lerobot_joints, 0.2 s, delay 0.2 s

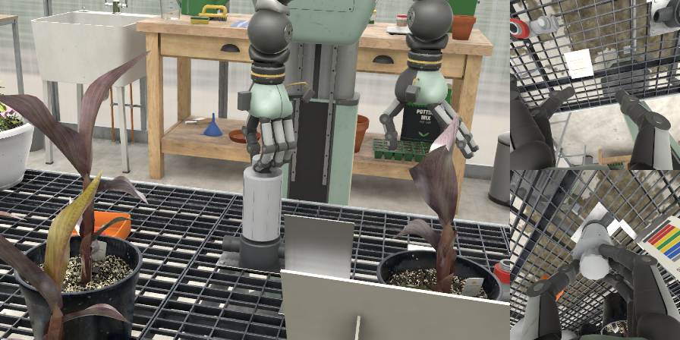R joints 101 7 -111 82 -72 13 119, 552 -5 956, 0 0 -100, 69 73 0, 36, tips 0 -28 145, 23 14 144, 0 25 147, -23 14 144. L joints 118 48 -127 120 -68 9 -128, 460 259 984, 0 0 -100, -27 -96 0, 59, tips 0 39 145, 23 -102 129, 0 -37 147, -23 -102 129. Torso joints 775. Base. Camera 1621 217 1337, -92 -20 -34, -23 97 4
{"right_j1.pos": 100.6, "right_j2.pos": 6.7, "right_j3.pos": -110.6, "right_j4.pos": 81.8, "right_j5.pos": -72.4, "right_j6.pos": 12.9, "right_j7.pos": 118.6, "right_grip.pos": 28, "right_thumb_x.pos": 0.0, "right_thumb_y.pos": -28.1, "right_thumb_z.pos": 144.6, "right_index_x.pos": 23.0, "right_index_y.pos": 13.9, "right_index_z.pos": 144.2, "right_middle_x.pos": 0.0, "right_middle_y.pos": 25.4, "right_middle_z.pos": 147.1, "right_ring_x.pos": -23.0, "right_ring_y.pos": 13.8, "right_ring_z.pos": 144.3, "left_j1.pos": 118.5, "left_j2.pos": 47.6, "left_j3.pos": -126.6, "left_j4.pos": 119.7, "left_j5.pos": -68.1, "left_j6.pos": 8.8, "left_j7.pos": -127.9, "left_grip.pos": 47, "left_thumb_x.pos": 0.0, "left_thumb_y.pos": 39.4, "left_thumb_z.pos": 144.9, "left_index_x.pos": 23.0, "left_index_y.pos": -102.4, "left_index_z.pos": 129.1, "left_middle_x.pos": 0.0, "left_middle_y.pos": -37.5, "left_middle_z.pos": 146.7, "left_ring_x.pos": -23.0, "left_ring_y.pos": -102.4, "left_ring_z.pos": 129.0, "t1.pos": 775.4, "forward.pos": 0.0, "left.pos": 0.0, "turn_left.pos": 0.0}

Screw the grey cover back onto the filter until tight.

{"right_j1.pos": 98.4, "right_j2.pos": 6.9, "right_j3.pos": -107.5, "right_j4.pos": 81.0, "right_j5.pos": -75.2, "right_j6.pos": 10.6, "right_j7.pos": 167.0, "right_grip.pos": 17, "right_thumb_x.pos": 0.0, "right_thumb_y.pos": -15.3, "right_thumb_z.pos": 141.3, "right_index_x.pos": 23.0, "right_index_y.pos": 10.6, "right_index_z.pos": 142.9, "right_middle_x.pos": 0.0, "right_middle_y.pos": 7.2, "right_middle_z.pos": 142.2, "right_ring_x.pos": -23.0, "right_ring_y.pos": 12.0, "right_ring_z.pos": 143.8, "left_j1.pos": 118.4, "left_j2.pos": 47.7, "left_j3.pos": -126.7, "left_j4.pos": 119.8, "left_j5.pos": -68.1, "left_j6.pos": 8.7, "left_j7.pos": -127.9, "left_grip.pos": 47, "left_thumb_x.pos": 0.0, "left_thumb_y.pos": 39.4, "left_thumb_z.pos": 144.5, "left_index_x.pos": 23.0, "left_index_y.pos": -102.4, "left_index_z.pos": 129.0, "left_middle_x.pos": 0.0, "left_middle_y.pos": -38.5, "left_middle_z.pos": 146.6, "left_ring_x.pos": -23.0, "left_ring_y.pos": -102.5, "left_ring_z.pos": 128.9, "t1.pos": 775.7, "forward.pos": -0.3, "left.pos": 0.0, "turn_left.pos": 0.0}
